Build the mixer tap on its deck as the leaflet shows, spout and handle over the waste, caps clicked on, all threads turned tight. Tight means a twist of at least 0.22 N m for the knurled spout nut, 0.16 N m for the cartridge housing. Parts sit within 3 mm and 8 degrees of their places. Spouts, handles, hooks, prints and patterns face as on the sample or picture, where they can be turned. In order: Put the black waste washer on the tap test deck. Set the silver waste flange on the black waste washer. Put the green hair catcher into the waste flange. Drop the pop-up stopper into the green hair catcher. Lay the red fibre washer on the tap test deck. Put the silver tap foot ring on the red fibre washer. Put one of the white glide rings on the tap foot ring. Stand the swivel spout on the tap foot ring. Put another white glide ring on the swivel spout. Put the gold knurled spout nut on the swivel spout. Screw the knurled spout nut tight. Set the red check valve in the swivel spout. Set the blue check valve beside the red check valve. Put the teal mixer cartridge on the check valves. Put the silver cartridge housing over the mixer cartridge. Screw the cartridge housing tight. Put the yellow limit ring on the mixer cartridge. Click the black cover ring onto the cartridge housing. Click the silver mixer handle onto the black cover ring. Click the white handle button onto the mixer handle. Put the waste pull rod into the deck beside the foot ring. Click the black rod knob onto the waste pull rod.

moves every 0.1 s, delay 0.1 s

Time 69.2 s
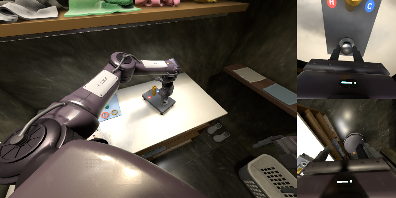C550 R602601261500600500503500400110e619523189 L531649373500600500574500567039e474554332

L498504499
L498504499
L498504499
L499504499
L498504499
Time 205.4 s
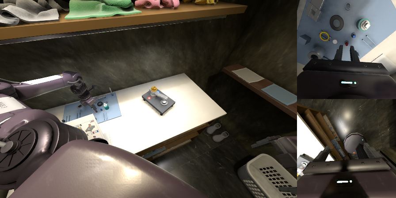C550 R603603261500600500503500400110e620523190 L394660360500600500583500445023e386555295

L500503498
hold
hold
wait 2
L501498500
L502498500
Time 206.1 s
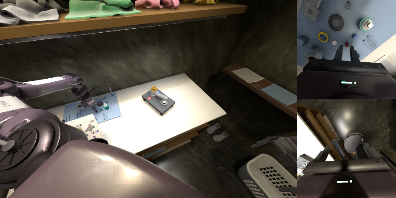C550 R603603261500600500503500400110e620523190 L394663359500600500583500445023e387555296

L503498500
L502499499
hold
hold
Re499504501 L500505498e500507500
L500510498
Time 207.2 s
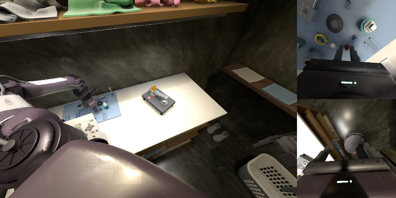C550 R603601261500600500503500400110e620523190 L395666360500600500583500445023e388554298

hold
hold
L500499499500499500477
hold
hold
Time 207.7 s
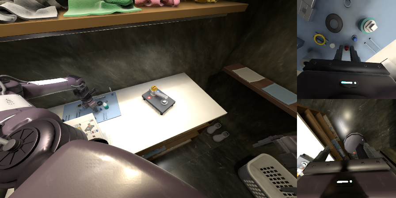C550 R603601261500600500503500400110e620523190 L395666359500600500584500445023e388554298

hold
hold
hold
hold
hold
L501485499
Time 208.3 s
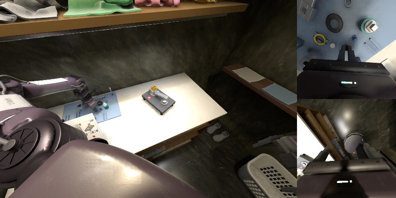C550 R603601261500600500503500400110e620523190 L395666359500600500584500445009e388554298

L501472500
L503470506500498500500
L508474516500496501500
L514482530500493501500
L519489542500490500500
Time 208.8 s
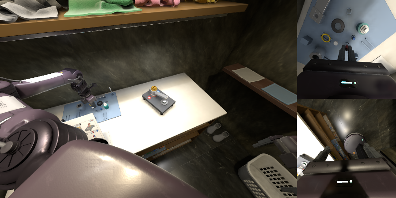C550 R603601261500600500503500400110e620523190 L397654365500600500586500449009e390553301

L524491546500488500500
L529490543500486500500
L535487534500485501500
L542485525501483501500
L547484515501482500500
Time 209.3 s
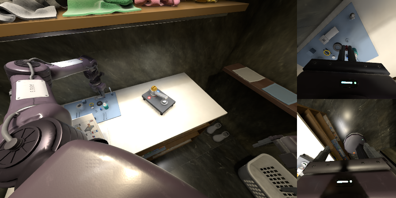C550 R603601261500600500503500400110e619523189 L410649385500600499595500470009e404551317

L549484508500483500500
L551484505500483500500
L552484504500482500500
L552484504500482500500
L552484503500482500500e527493514
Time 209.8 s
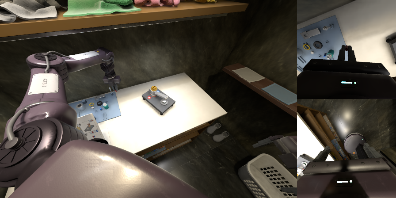C550 R602601261500600500503500400110e619523189 L440640392499600500600501506009e417549327

L551484503500482500500e531489514
L551483504500482500500e536489514
L551483504500482500500e540489513
L551484503500482500500e542491511
L551484503501482500500e544492509
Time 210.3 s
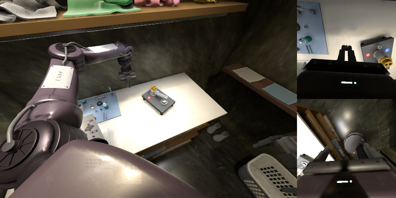C550 R602601261500600500503500400110e619523189 L468632395499600500592501539009e435543333

L551486502501483500500e547495507
L552490498500486500500e548498504
L552494495500488499500e547498501
L548498493500490500500
L543500492500492500500
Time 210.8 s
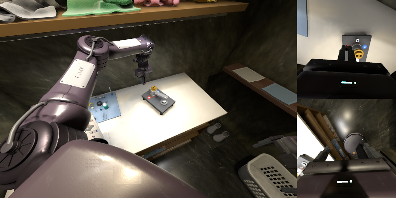C550 R602601261500600500503500400110e619523189 L497626395500600500578501563009e458541335

L532504492500495499500
L519506494501497499500
L507507497
L501506498500500500500
L498503499
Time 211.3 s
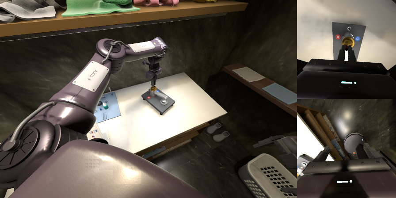C550 R602601261500600500503500400110e619523189 L509629393500600500573500568009e466544334

L498501498
hold
hold
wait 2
L497500498
L496500498
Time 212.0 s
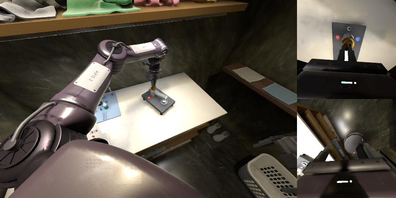C550 R602601261500600500503500400110e619523189 L509630393500600500573500568009e466544334

hold
hold
hold
L499501498
L499503498
L498504498
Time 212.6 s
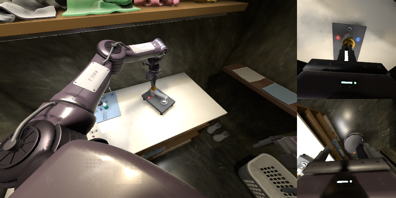C550 R602601261500600500503500400110e619523189 L509630393500600500573500568009e466544334

L498505498
L498505498
L499505498
L498506498
L498506498
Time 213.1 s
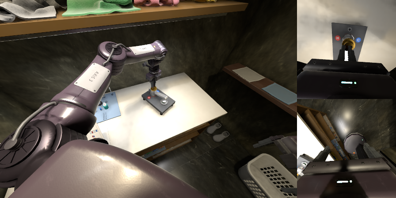C550 R602601261500600500503500400110e619523189 L509632393500600500573500568009e466545334

L498508498
L498509498
L498509498
L498510498
L498511498
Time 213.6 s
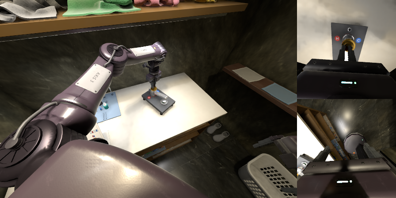C550 R602601261500600500503500400110e619523190 L509634393500600500573500568009e467546335

L498500499
hold
hold
hold
hold
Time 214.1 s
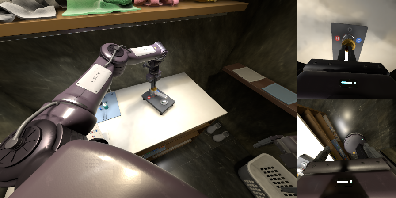C550 R602601261500600500503500400110e619523189 L509634393499600499573501568009e467546334

hold
L498500498500500500510
hold
hold
hold
hold
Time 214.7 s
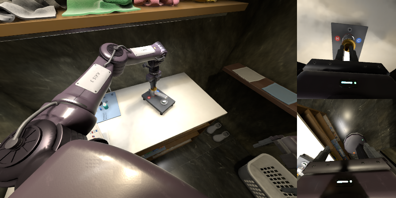C550 R602601261500600500503500400110e619523189 L509634393499600500573501568019e467546334

hold
L496487499500501500500
L492477499500502500504
L481479502500506499500
L467488504500510499500
L455494506500514500500
